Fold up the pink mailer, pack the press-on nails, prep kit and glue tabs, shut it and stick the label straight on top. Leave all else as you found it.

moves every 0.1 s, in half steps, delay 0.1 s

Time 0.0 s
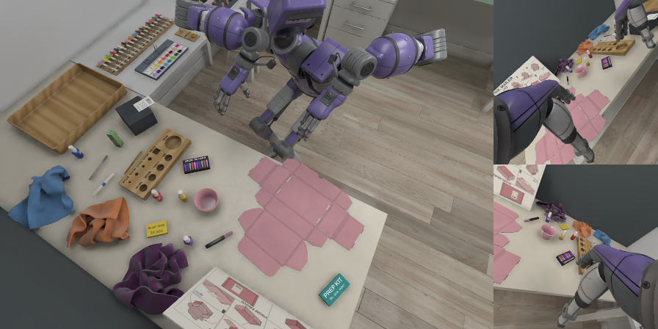C562 R487683409500600500421500438096t515488623i521606624m504606625r487607622e449640474 L552678382500600500579500562096t515512623i521394624m504394625r487393622e639643425

hold
R500496500 L500496500
R500488500e500494498 L500488500e505498490
R502478502e500486498 L502478500e507490484
R502468500e502478500 L502470500e507478484
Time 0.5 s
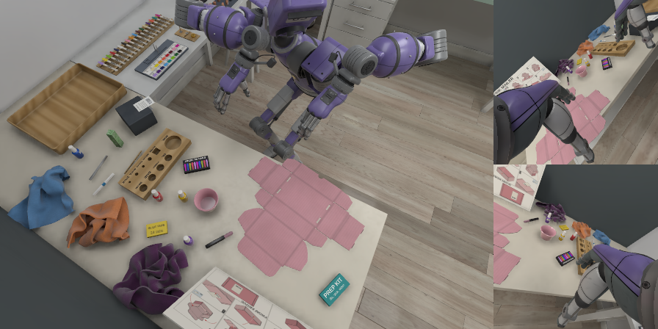C562 R487681410500600500421500438096t515488623i521606624m504606625r487607622e449640474 L552676382500600500579500562096t515512623i521394624m504394625r487393622e639643424

R500460500e504470502 L500462502500500500500e507470484
R500454500e506464504 L500454500e505466484
R500454500e506464504 L500454500e505464486
R500456500e504464504 L500456500e503464488
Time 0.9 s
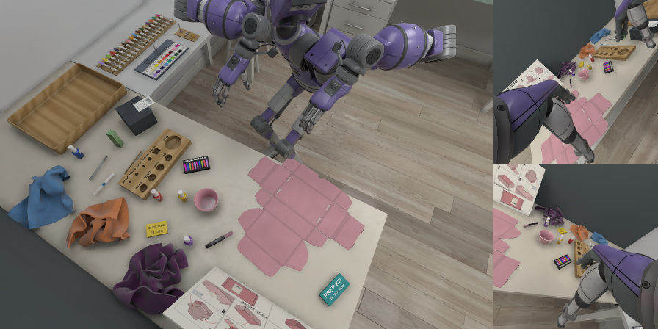C562 R488671410500600500421500438096t515488623i521606624m504606625r487607622e450633474 L552667382500600500579501562096t515512623i521394624m504394625r487393622e641637421

R500462500500500502500e504466504 L500462500e503466490
R500468500e504470504 L500466500e505468492
R500466500e502468504 L500466500e505468492
R500462500e502466504 L500464500e503466492
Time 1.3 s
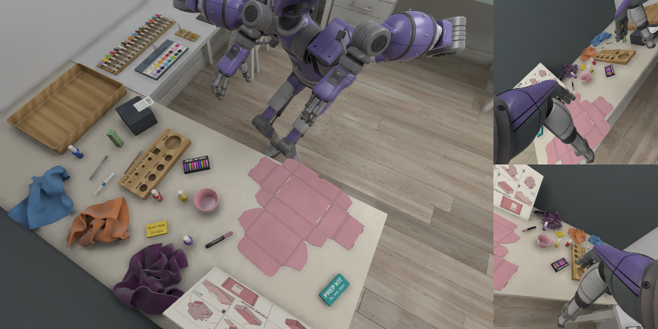C562 R488663410499600500421499438096t515488623i521606624m504606625r487607622e451626475 L552658382500600500579500562096t515512623i521394624m504394625r487393622e641629419

R500460500e504464506 L500462500e503466492
R500464500e502466504 L500462500e503466492
R500462500e502466504 L498460500e503466492
R500462500e502466504 L498464500e502466494
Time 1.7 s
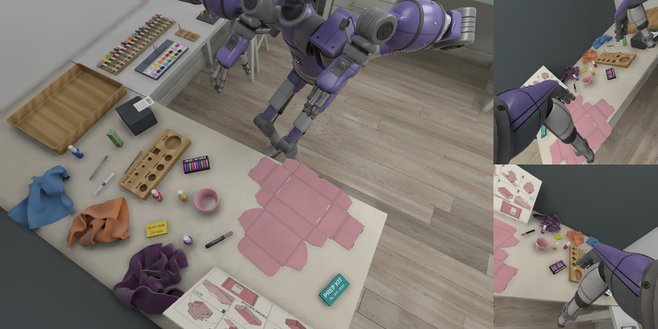C562 R488655410499600500421499438096t515488623i521606624m504606625r487607622e452618476 L552649382500600500579500562096t515512623i521394624m504394625r487393622e642621417

R500466500e502468504 L500468500e504470494
R500466500498500500500e502466504 L500466500e504470494
R500466500e502466506 L500464500e504468494
R500464500e504464504 L500462500e502468494
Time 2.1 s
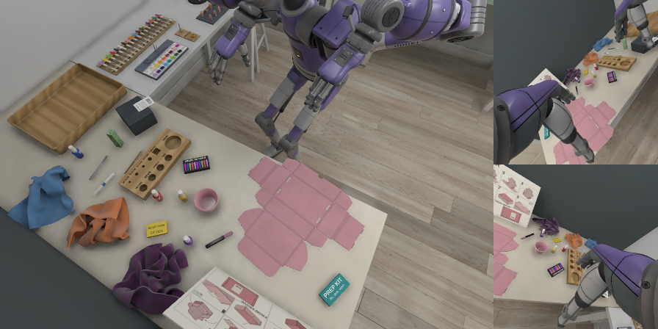C562 R488647410499600499421499438096t515488623i521606624m504606625r487607622e453611477 L552642382500600500579500562096t515512623i521394624m504394625r487393622e642614415

R500464500e504466504 L500464500500500502500e503470492
R500464500e504464504 L500466500e505466492
R500458500e506458504 L500460500e503460492
R500460500e506460504 L500458500e501460490
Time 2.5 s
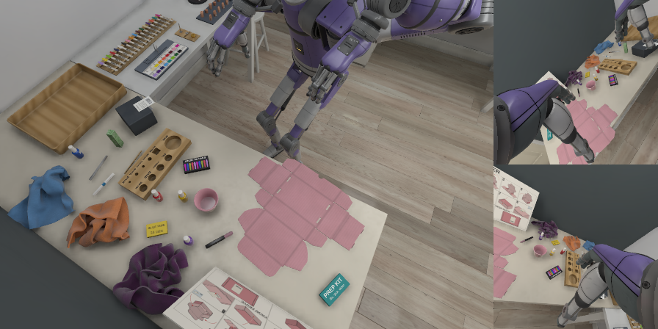C562 R488638410499600499421499438096t515488623i521606624m504606625r487607622e454603478 L552633382499600500579501562096t515512623i521394624m504394625r487393622e643606414

R500462500e506460506 L500460500e501460490
R500464500e506462506 L500464500e503460490
R498472500e506464506 L500470500e503460488
R498484498e504474504 L498482498500500498500e503468488
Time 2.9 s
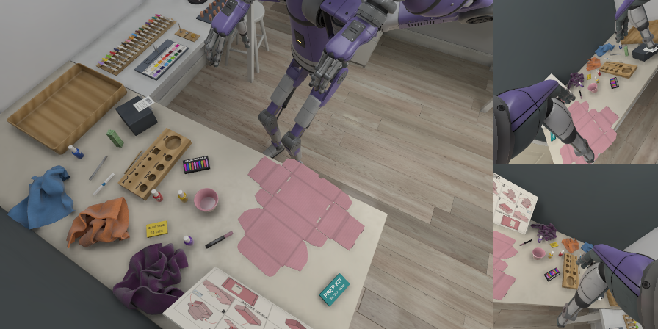C562 R488630410499600499421499438096t515488623i521606624m504606625r487607622e455594479 L552625382499600500579501562096t515512623i521394624m504394625r487393622e643597411

R498494498502500498500 Le499482490
L498500500
hold
hold
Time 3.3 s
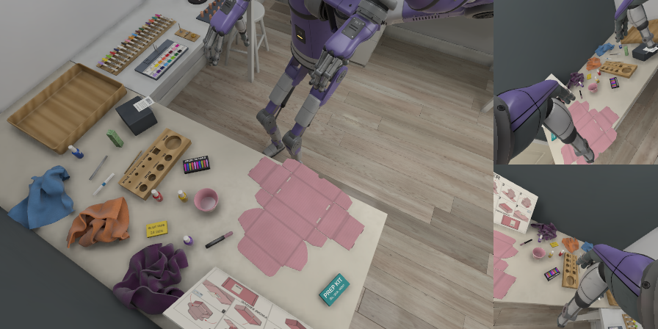C562 R487629409500600500421500438096t515488623i521606624m504606625r487607622e455590480 L552624381500600500579500562096t515512623i521394624m504394625r487393622e643593409

hold
hold
B500501501
B499505504
B497509507
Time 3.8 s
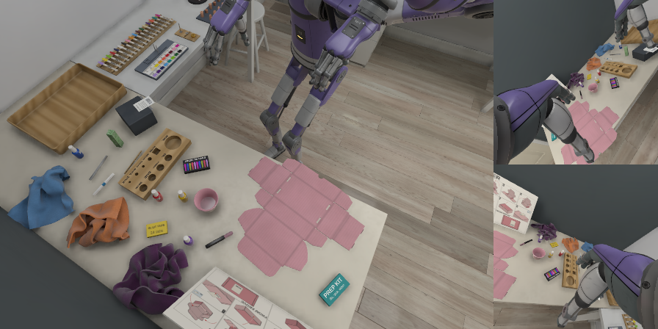C562 R487629409500600500421500438096t515488623i521606624m504606625r487607622e455590480 L552623382500600500579500562096t515512623i521394624m504394625r487393622e644593409

B496514511
L504500498 B495518515
B494522518
B493526520
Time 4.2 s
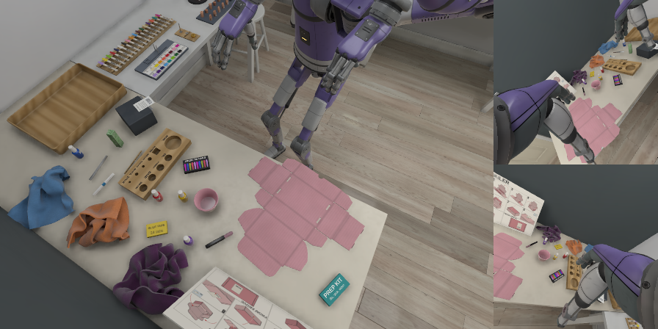C562 R495628404500600500423500436096t515488623i521606624m504606625r487607622e461590473 L560623378500600500577500564096t515512623i521394624m504394625r487393622e651593409

B492529523
B492531525
B491534528
B490535529
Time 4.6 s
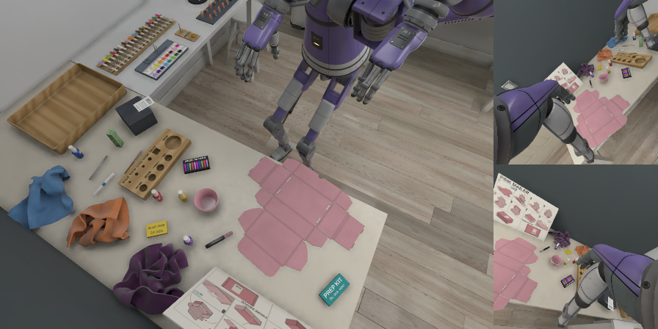C562 R511628392500600500428500431096t515488623i521606624m504606625r487607622e472590459 L578623371500600500572500569096t515512623i521394624m504394625r487393622e666593408

B490536529
B489537530
B489537530
B490536530
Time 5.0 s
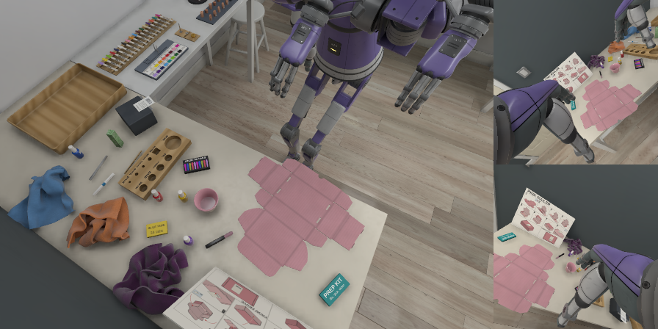C562 R533628378500600500435500424096t515488623i521606624m504606625r487607622e488590441 L602623363500600500566500575096t515512623i521394624m504394625r487393622e686593408

B491534528
B491533527
B491530524
B492527522
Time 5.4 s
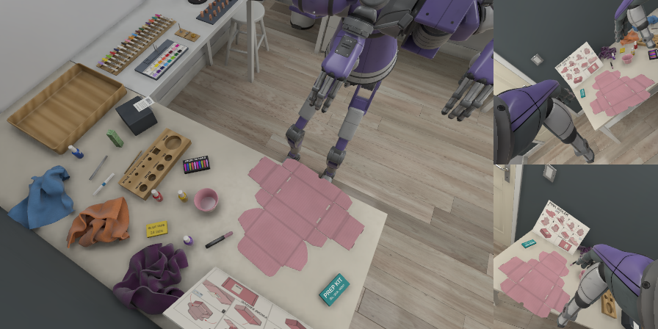C562 R556629367500600500441500419096t515488623i521606624m504606625r487607622e506590426 L626623358500600500559500581096t515512623i521394624m504394625r487393622e706593410

B493524520
B495521517
B496517513
B497513510
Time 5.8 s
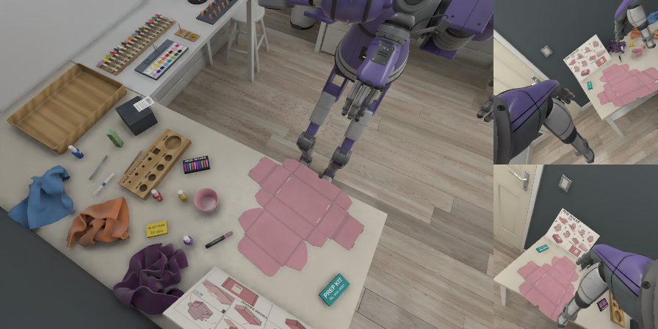C562 R573628361500600500447500415096t515488623i521606624m504606625r487607622e519590416 L643623356499600500554500584096t515512623i521394624m504394625r487393622e720593413

B498508507
hold
hold
hold
